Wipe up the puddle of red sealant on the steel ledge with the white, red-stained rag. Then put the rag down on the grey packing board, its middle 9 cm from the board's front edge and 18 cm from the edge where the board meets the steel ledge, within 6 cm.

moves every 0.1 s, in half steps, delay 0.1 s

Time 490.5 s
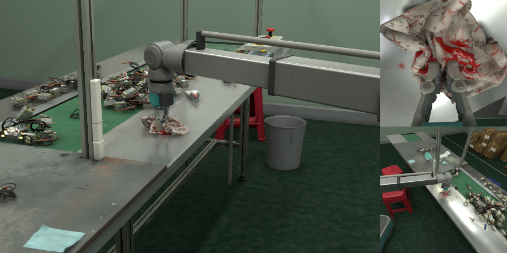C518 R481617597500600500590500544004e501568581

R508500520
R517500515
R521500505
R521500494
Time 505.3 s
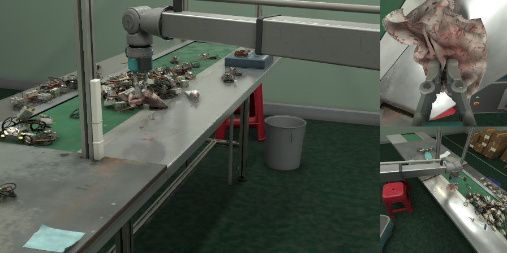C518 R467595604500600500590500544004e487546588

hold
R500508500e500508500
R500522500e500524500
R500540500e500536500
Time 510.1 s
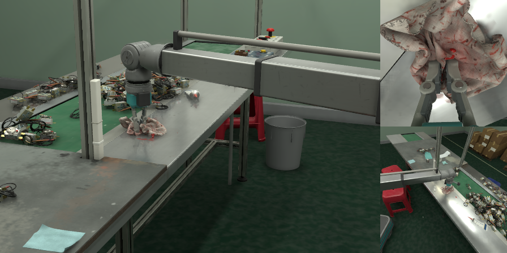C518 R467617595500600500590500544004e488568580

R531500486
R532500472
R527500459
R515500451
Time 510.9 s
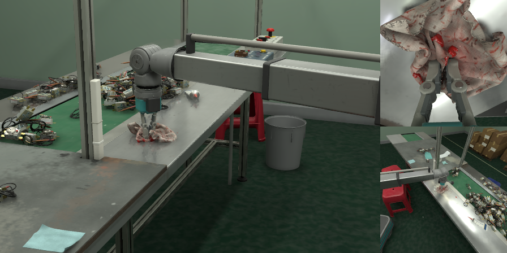C518 R473617581500600500590500543004e494568568

R480500493
R486500508
R496500517
R507500519
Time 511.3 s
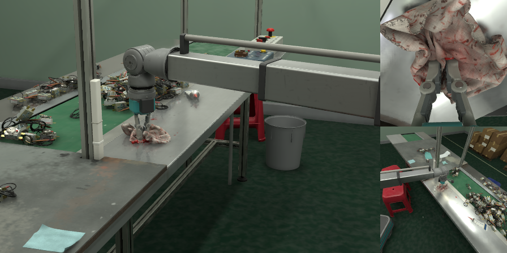C518 R469617580500600500590500544004e491568566

R519500516
R527500509
R526500496
R522500485
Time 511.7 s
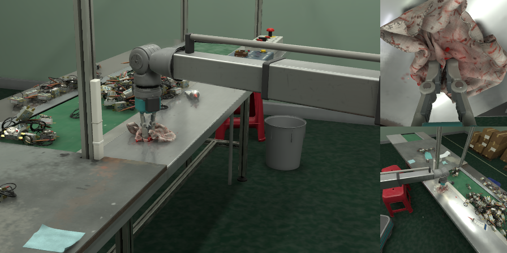C518 R474617583500600500590500544004e494568568

R512500476
R502500471
R489500472
R479500480
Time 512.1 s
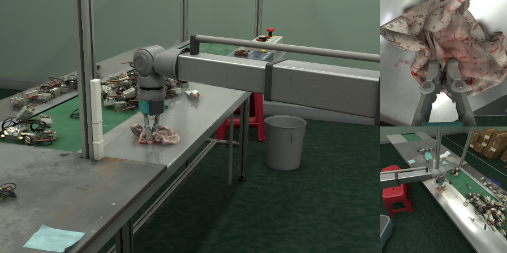C518 R475617578500600500590500543004e497568564

R473500496
R473500508
R479500519
R491500527
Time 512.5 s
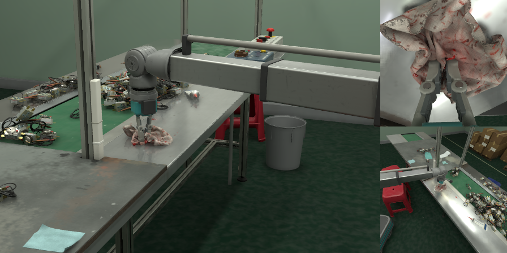C518 R470617577500600500590500544004e492568563

R505500528
R515500526
R524500517
R527500502
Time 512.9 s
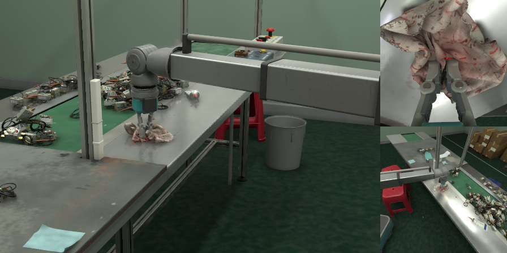C518 R473617583500600500590500544004e493568568

R523500487
R517500476
R504500471
R491500471
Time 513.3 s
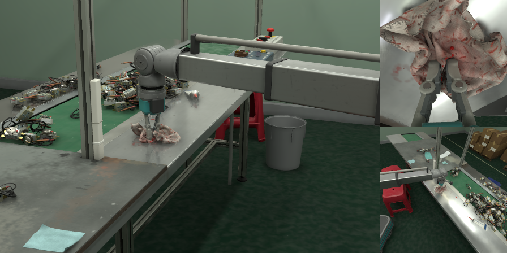C518 R476617580500600500590500543004e497568566

R479500480
R475500491
R481500497
hold
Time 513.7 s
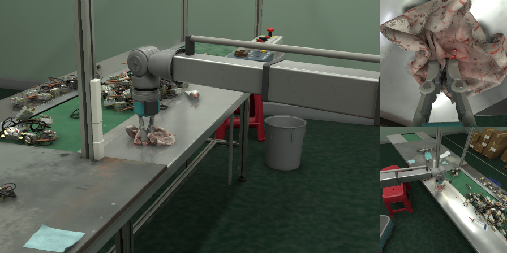C518 R472617576500600500590500544004e494568562

hold
hold
hold
R497494499e497494499
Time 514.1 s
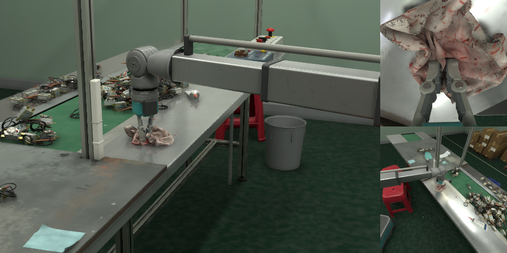C518 R472617576500600500590500544004e493568562

R497482499e497480499
R500464500e499466498
R500450500e500458500
R500442500e500454500
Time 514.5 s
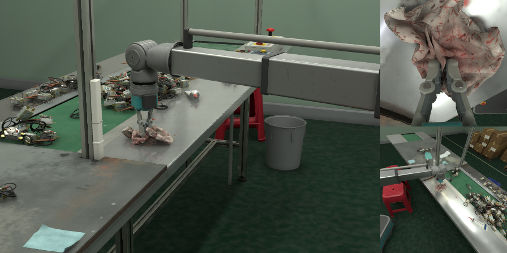C518 R472611576500600500590500544004e493564562

R500442500e500456500
R500444500e500456500
R500444500e500456500
R500450500e500456500
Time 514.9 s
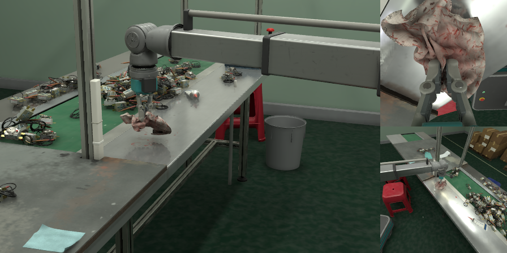C518 R472601576500600500590500544004e493554562

R500464500e500464500
R500482500
R500498500
hold
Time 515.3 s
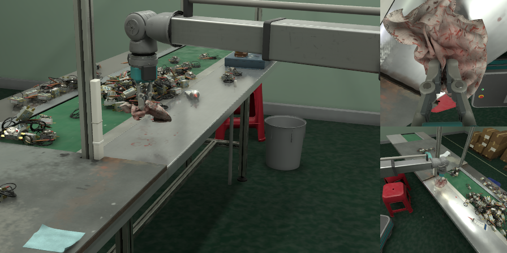C518 R472595576500600500590500544004e493546562

hold
hold
hold
hold
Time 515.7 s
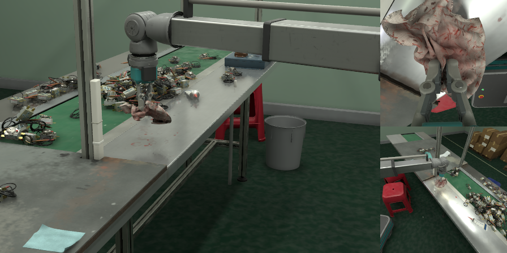C518 R472595576500600500590500544004e493547562

R501500497
R504500483
R508500465
R515498434
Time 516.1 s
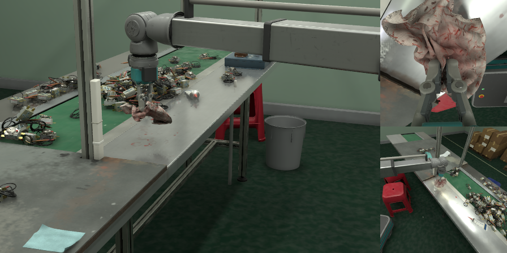C518 R472595573500600500590500543004e493547561

R522500408
R523500394
R518500392
R510498393
